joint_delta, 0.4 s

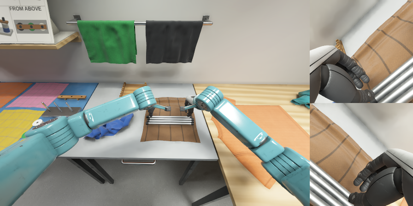R joints 51 28 -43 100 22 -83 43, 588 -173 812, 0 0 -100, 100 -1 0, 14, tips 15 32 125, 21 62 125, 4 61 125. L joints 70 13 -72 86 26 -82 66, 589 20 812, 0 0 -100, -100 1 0, 14, tips 15 -32 125, 21 -61 126, 4 -61 125. Torso joints 233. Base. Head 0 45. Camera 181 0 1289, 71 0 -71, 0 -100 0

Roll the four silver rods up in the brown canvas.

R501498499493500504498499t500499500i500500500m500500500 L500498500492500505498499t500500500i500500500m500500500 B432502501 E500500
